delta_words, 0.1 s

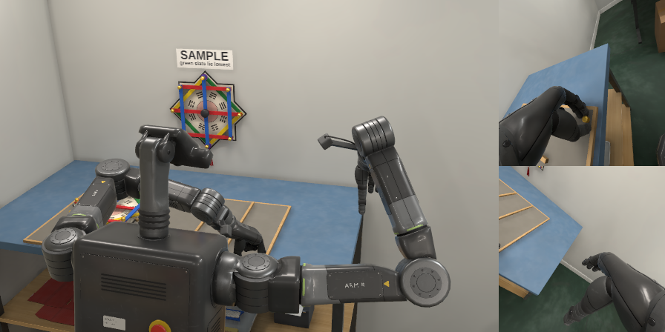R 259 576 1136, 0 100 0, 28 0 96, 96, tips 15 -12 123, 21 106 124, 4 106 125, -13 107 122, -28 104 102. L -21 828 1245, -1 100 0, -95 -1 -32, 16, tips 15 -30 125, 24 -60 126, 6 -61 125, -10 -40 66, -22 -39 59. Base. Camera 853, -1 39 92, 100 3 0

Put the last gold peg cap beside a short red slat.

R right 0 L right 1 away 1 tipaway 0 close 16t500492499i500506500m500505500r500500499l500500500 B500500500
